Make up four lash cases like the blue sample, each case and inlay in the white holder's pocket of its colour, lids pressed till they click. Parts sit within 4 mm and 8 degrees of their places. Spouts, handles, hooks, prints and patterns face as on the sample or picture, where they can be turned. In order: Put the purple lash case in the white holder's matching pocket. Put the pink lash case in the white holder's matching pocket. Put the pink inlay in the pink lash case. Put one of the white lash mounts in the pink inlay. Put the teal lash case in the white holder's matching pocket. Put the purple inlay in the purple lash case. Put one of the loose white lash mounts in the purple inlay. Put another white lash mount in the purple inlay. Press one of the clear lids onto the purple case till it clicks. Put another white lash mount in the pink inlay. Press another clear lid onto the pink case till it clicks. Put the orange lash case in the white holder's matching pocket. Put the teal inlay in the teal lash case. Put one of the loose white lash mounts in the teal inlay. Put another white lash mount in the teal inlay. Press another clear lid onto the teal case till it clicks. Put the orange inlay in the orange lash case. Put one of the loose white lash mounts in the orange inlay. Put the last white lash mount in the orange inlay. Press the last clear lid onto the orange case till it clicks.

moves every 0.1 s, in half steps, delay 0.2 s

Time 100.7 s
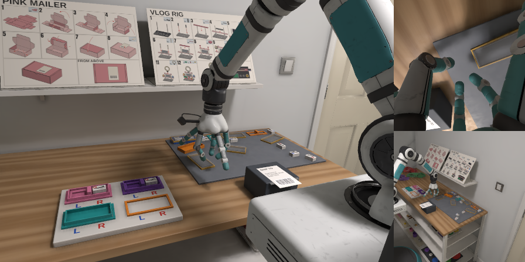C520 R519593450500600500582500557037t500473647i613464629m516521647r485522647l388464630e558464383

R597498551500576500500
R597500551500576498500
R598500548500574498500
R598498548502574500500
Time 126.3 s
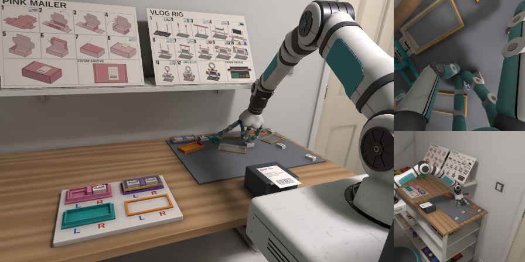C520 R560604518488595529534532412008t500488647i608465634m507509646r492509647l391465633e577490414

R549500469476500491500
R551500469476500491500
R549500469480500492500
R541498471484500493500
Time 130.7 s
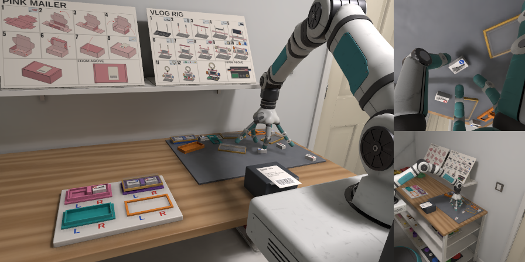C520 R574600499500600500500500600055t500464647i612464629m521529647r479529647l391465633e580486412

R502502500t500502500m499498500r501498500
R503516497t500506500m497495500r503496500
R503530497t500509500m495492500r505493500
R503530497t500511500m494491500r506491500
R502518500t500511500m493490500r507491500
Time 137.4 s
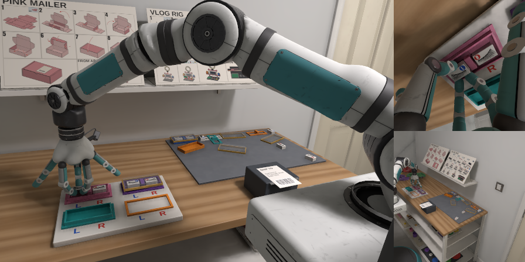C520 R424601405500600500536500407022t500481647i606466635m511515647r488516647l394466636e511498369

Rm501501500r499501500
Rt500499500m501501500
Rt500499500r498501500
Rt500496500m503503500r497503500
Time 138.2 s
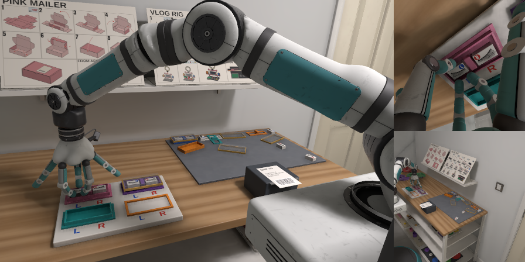C520 R424602405500600500536500407031t500476648i606466635m513518647r486519647l394466636e511498369

R507464503i505498495
R527458519500502500500t500501500m499499500r501499500
R552462540502506500500t500503499i500499500m498498499r502497499l501500500
R576476559504508501500t500501500i502499498m499499500r501499500l499500499
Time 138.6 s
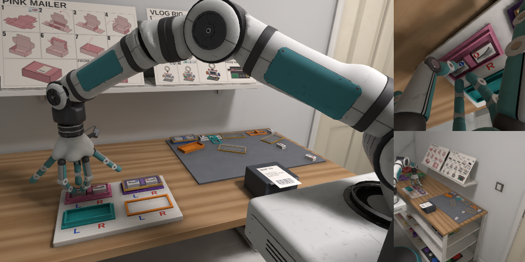C520 R424598405500600500536500407022t500482647i611464631m511515647r488516647l388464630e512497369

R589488571504508501500t500502499m499499499r501499499l500500499
R596494575504508499500t500502499i499500500m499498499r502498499l503501502
R597496577504508499500t500499500i501500499m500500501r501500500l499500499
R597498577504510499500t500502499i498501502m499499499r501498499l501500501
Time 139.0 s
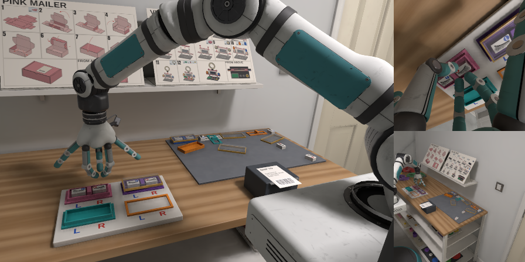C520 R438593417499600502531502405018t500483646i612464630m510514646r489515646l388464630e521486373

R597498577504510499500i496502504m499499499l502500502
R596498575506508501500t500499501i501500499m500501500r500500501l499499499
R596498575506508501500
R594496576504510499500
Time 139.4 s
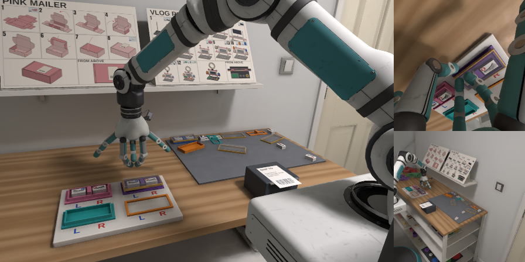C520 R459593434500600505525505403015t500485645i610464632m509512645r490513645l390464631e531479379

R595498578504510499500i502499498
R595498578504508501500
R596498575504508501500
R596498575506510499500
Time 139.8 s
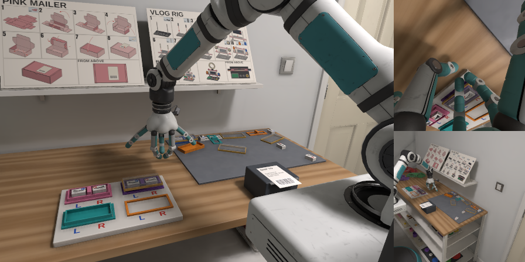C520 R479593451500600508518508402018t500483646i612464630m509514646r490514647l388463629e540475385

R597498577506510499500
R597498577504510501500
R597498577504510501500
R596498575506508501500
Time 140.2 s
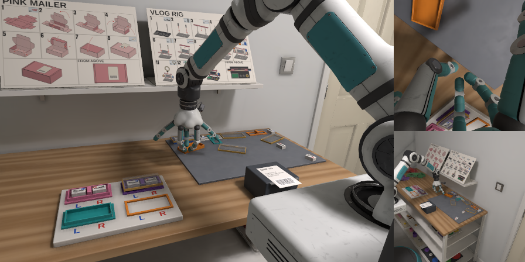C520 R499593468500599511511511401018t500483646i613463629m509514646r490514647l388463629e549475391

R594498576506508501500
R594498576504510501500
R596500575504510501500
R594506574506508501500
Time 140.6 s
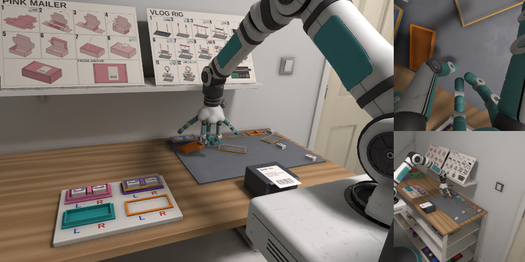C520 R520593485500599514505514401018t500483646i613463629m509514646r490514647l388463629e557476398

R584512566504508501500
R559524547
R532530526502502500500
R512522510
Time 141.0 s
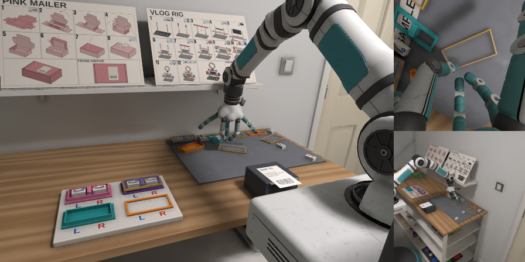C520 R539595501500599517498517401018t500483646i613463629m509514646r490514647l388463629e565481406

hold
R502498498502502500500
hold
hold
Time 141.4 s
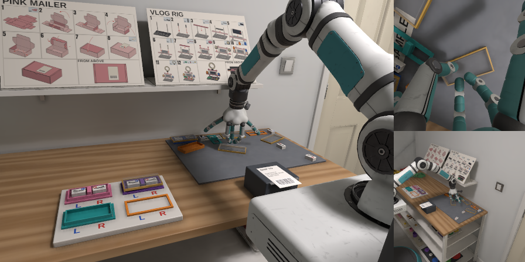C520 R543599504500598517497517402018t500483646i613463629m509514646r490514647l388463629e566485409

hold
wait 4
R500508500
R498518500
R498520500
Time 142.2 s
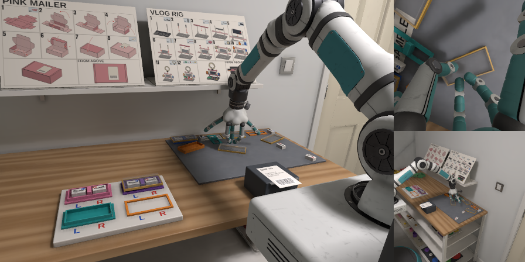C520 R543599504500598518496518402018t500483646i613463629m509514646r490514647l388463629e566485409

R500514500
R502510498
R505504495
R517504482
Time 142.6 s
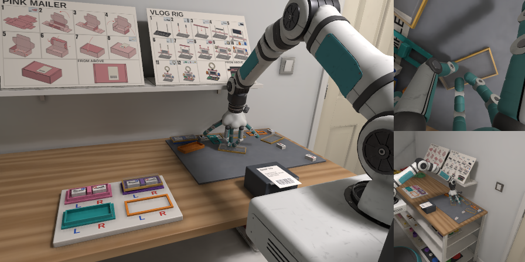C520 R542603505501598518496518402017t500483646i613463629m509514646r490513646l388463629e566487410

R528504469498500500500m501500501
R534504460496500501500r500503501
R534500460496500499500m501502502r500504501
R523486473496500499500m502503502r500505502
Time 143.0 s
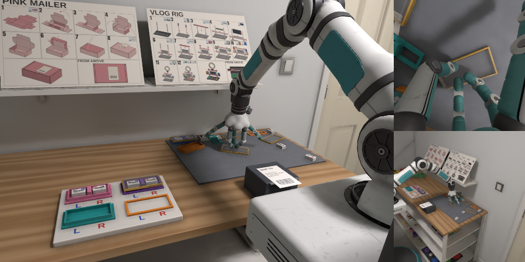C520 R546604501500598517496517402015t500483646i613463629m509512645r490511646l388463629e567485409

R508472488
R487468499r500501500
R475474499r500499500
R481484498m500500499
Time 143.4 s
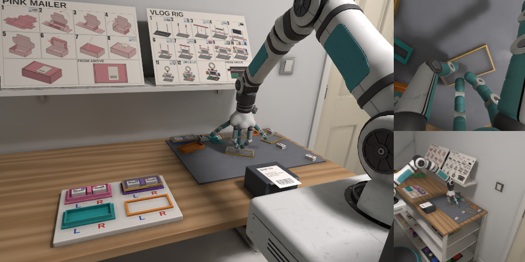C520 R549600496500599515496515401019t500483647i613463629m510514647r490515647l388463629e569480406

R494492499r500499500
hold
hold
hold
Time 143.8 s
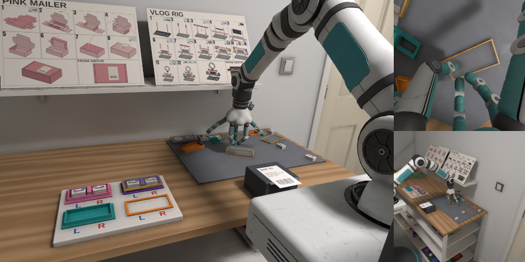C520 R546598496501599515496515401018t500483647i613463629m510514646r490514647l388463629e568479405

hold
R507498496496506501500t500496500m502503501r498503500
R513498493490512502500t500493500m504506501r496506500
R517500492484516503500t500490500m506508500r494508500
R519502492482520504500t500489500m506509500r493509500
R517508492486518501500t500489500m507509500r493510500
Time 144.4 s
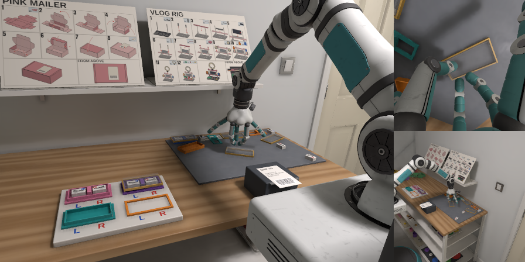C520 R547598496501599512492512401024t500480647i613463629m512516647r489516647l388463629e568480405

R513512495490512500500t500489500m507510500r493510500
R505508497494506501500t500489500m507510500r493510500
Rt500489500m507510500r493510500
R502498498t500489500m507510500r493510500
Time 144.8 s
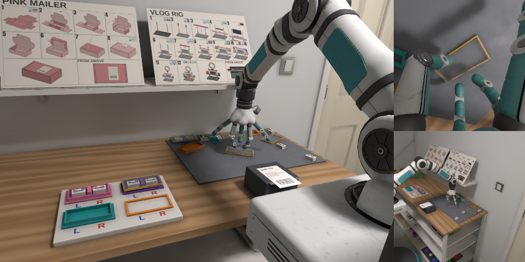C520 R550600494500600501480501402051t500466647i613463629m520527647r481527647l388463629e569483408

Rt500492500r494507500
Rt500495500
hold
R502500498m501501500
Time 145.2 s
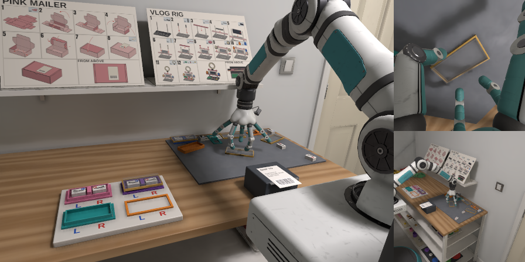C520 R550600494500600500479500402078t500453647i613463629m528538647r473538647l388463629e570484409

R502512500
R502524500
R502526500
R502518498
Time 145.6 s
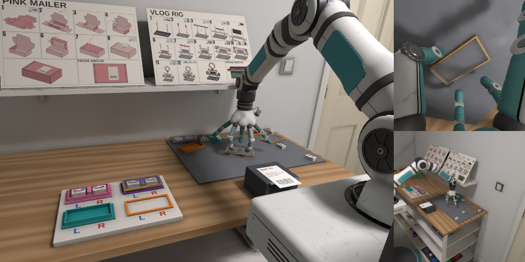C520 R550602494500600500479500402083t500451647i613463629m529540647r471540647l388463629e570484409

R502512498
R502506498
hold
hold
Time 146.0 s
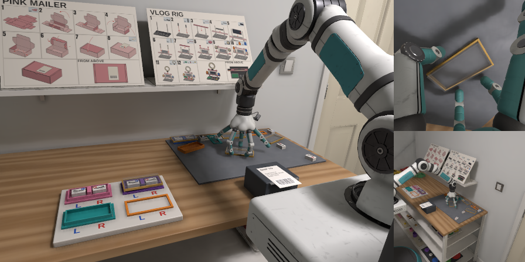C520 R550606494500600500479500402083t500451647i613463629m529540647r471540647l388463629e569487411

R500498500t500502500m499499500r501499500
Rt500505500m497496500r503496500
Rt500509500m495493500r505493500
Rt500510500m494491500r507491500
Rt500511500m493490500r507490500
Rt500511500m493490500r507490500
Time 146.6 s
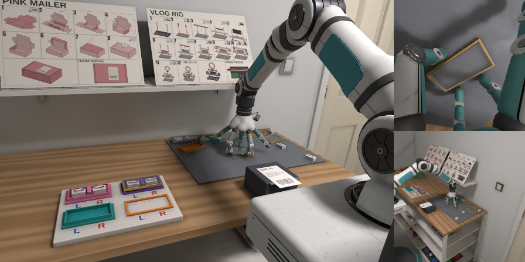C520 R550606494500600500479500402074t500455647i613463629m527537647r473536647l388463629e569487411

Rt500511500m493491500r507491500
Rt500503499i498501502m499499499r501498499l501501502
Ri495502505m500499498l503502503
Rt500502497i494502505l505502505
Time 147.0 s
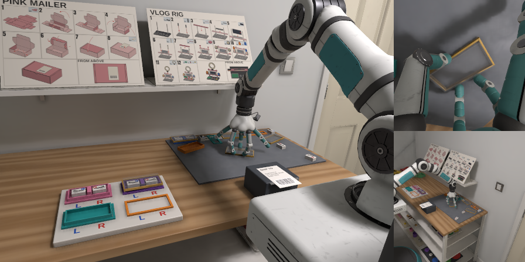C520 R550606494500600500479500402054t500465648i613463629m520528648r480528648l388463629e569487411

Rt500503498i494502505l506502505
Rl506502505
Ri496501503l504501503
R502494498i496501503l504501502
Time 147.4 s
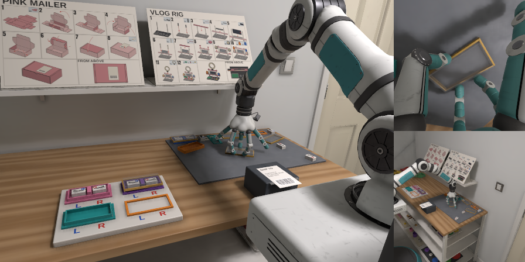C520 R550606494500600500479500402055t500465646i607465634m521529646r479529647l392465633e569487411

R502480498
R499464496500502500500l502501502
R484446485500512500500
R463438469500524500500
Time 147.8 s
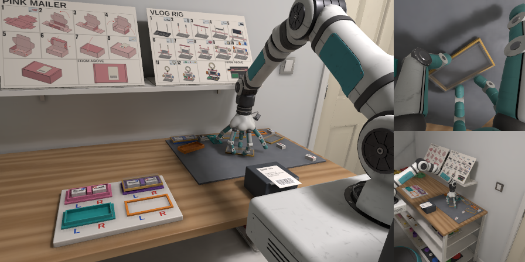C520 R550605494500600500479500402055t500465646i603467637m521529646r479529647l398467637e569486410

R432454449500542500500
R408476434500556500500m500498500l499499499
R396492426498562500500
R396496424498564500500
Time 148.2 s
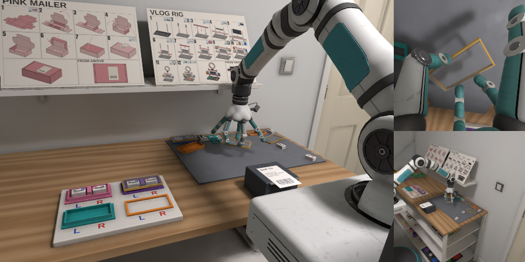C520 R542594488500600501462500408055t500465646i602467638m521529646r479529647l398467638e567479404

R398498424498566500500
R398498424500566500500
R398498426500564500500
R398498426500564502500
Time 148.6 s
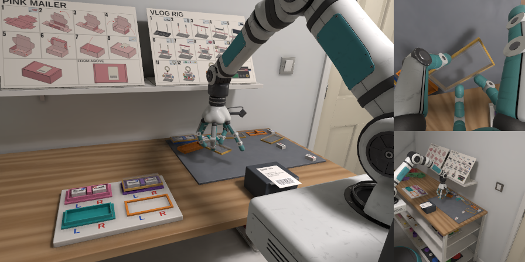C520 R519593472500600500424500435055t500465646i602467638m521529647r479529647l397466637e557474396

R400498425498564502500
R398498426498564502500
R398498426498564500500
R398498424498564500500
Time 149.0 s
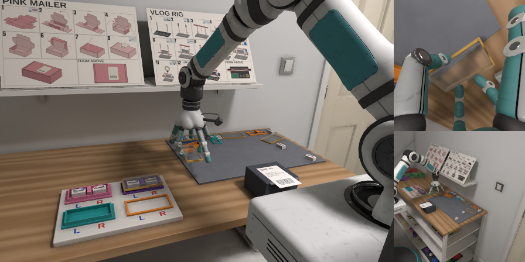C520 R496593456500600501403500477055t500465646i602467638m521529647r479529647l397466637e548473389

R398496426500566502500
R400496425500566502500
R400498425500564502500r500497499
R398498426500564502500
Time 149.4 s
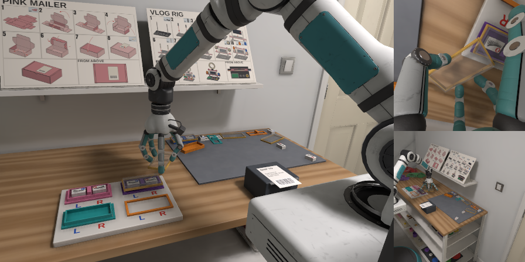C520 R474593441500600500403500525055t500465646i602467638m521529647r479529647l397466637e537476382

R398498426498564502500
R398498426498564502500
R402500427498562500500
R410502432500558500500
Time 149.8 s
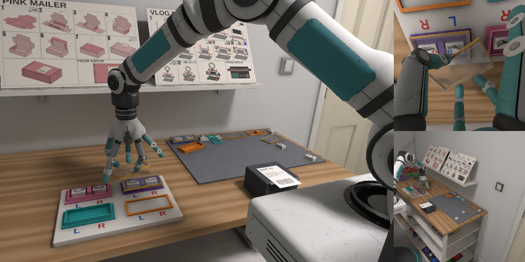C520 R451593425500600500426500567055t500465646i602467638m521529647r479529647l397466637e527481376

R432510449500544502500
R456514467500530502500
R483510485
R497502495500504502500
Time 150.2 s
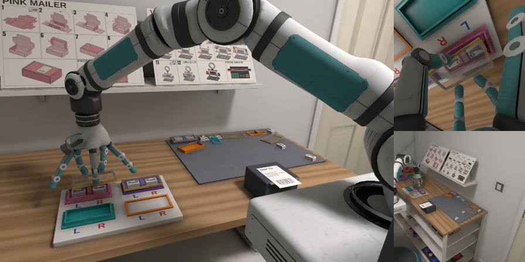C520 R432595411501600500458500591055t500465646i602467638m521529647r479528647l397466637e516491371

hold
hold
hold
hold
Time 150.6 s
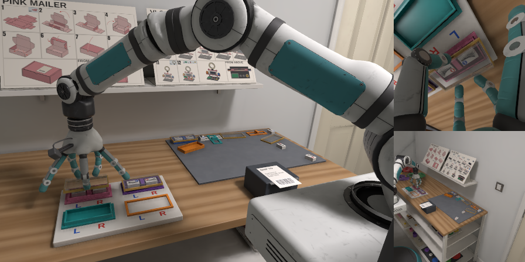C520 R429596409500600500465500593055t500465646i602467638m521529647r479529647l397466637e515493370

hold
R504496501
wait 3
R505508497500498500500
R509516496
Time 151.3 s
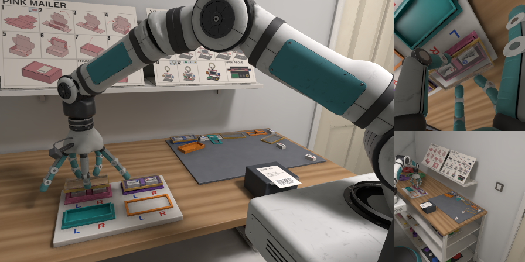C520 R429596409500600500464500593055t500465646i602467638m521529647r479529647l397466637e515493371

R507518496500498500500
R504514499
R502512500
R502506500
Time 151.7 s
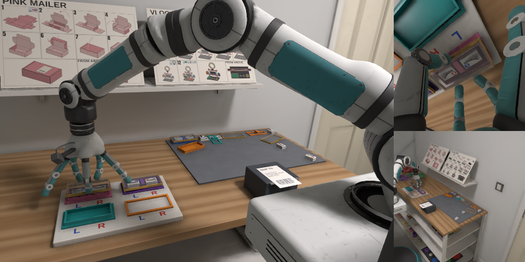C520 R430599409500600500463500593055t500465646i602467638m521529647r479529647l397466637e515493371

hold
hold
R503502497
R504508499
R504512499
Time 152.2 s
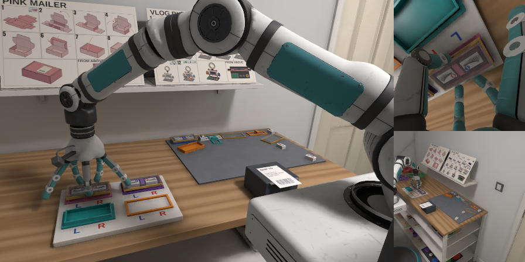C520 R430601409500600500463500593055t500465646i602467638m521529647r479528647l397466637e514494371

R504516499
R504522499
R504526499
Rm499499500r502499500
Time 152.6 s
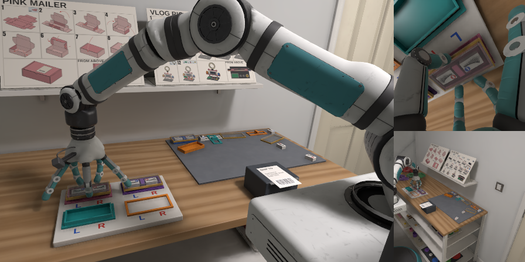C520 R430602409500600501463499593055t500464646i602467638m521529646r479528646l397466637e514495371

hold
hold
R504508499t500502500m500499500r501499500
R506494499t500499500m500499500r500499500
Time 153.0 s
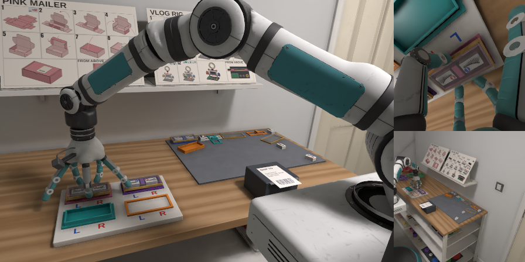C520 R429603409500600501463499593055t500464646i602467638m520529646r479528646l396466637e513496371

R504494499m501500500r499500500
Rt500499500m501501500r499501500
Rt500499500
R503496497t500499500m501502500r499502500
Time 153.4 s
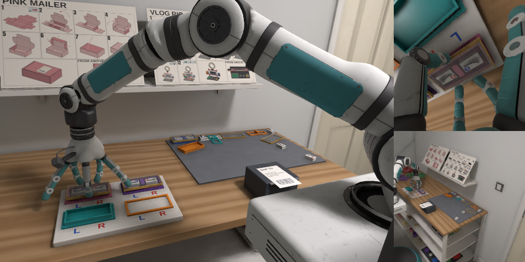C520 R429602409500600500463500593056t500463646i602467638m521529646r479529646l396466637e514495371

Rt500498500m501502500r498502500
hold
Ri505499496m502502500r499502500l496499497
R503496497t500499500i507498494l494498495
Ri508497493l493498494
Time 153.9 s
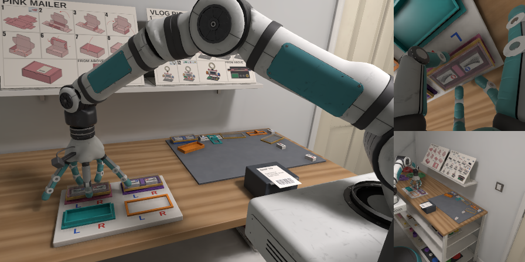C520 R430602409500600500463500593061t500461646i602467638m522531646r477531646l396466637e514495371

Ri506498495l495499495
R502498500i504498497l496499497
hold
R502488500t500503500i501500499m499498500r501498500
